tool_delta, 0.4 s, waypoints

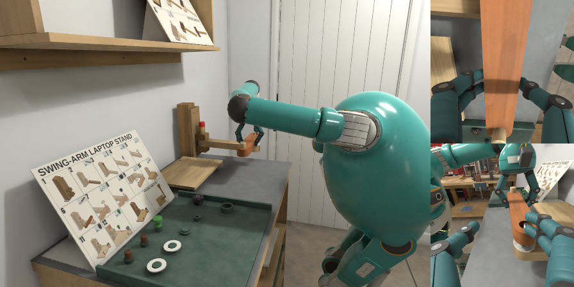R 234 326 1305, -34 17 -92, -94 0 35, 70, tips 0 -44 145, 12 42 147, -12 43 147. L 139 355 1182, -3 100 0, 93 3 -36, 44, tips 0 30 145, 12 -31 146, -12 -31 146. Base. Camera 510, -1 29 96, 100 3 0

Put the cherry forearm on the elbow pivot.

R491501498500500500501t500500500i500500500m500500500 L505502508500500498485t500470489i500525493m500525493 B500500500
